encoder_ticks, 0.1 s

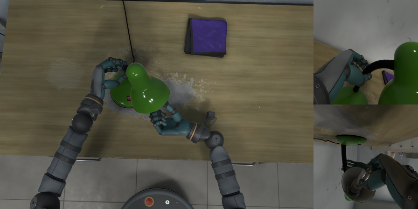R joints 19 13 -22 74 -67 52 -61, 519 23 132, 60 61 53, -19 74 -64, 17, tips 16 26 125, 15 71 125, 7 43 74, -10 40 66, -22 39 59. L joints 33 34 -37 79 -142 11 -107, 631 127 150, 49 -79 -37, -87 -44 -22, 16, tips 16 -30 124, 22 -60 125, 5 -61 125, -13 -56 121, -28 -56 109. Torso joints 691. Camera 304 15 1177, 20 0 -98, 3 -100 0
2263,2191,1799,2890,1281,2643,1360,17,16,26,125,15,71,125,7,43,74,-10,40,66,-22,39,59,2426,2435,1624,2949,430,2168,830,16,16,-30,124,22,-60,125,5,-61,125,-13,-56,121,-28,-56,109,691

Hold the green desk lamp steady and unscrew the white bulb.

2274,2187,1802,2865,1307,2676,1369,11,15,29,125,15,67,126,7,43,74,-10,40,66,-21,39,59,2426,2435,1624,2949,431,2167,831,1,19,-65,108,20,-41,117,4,-50,120,-11,-51,120,-28,-56,109,691
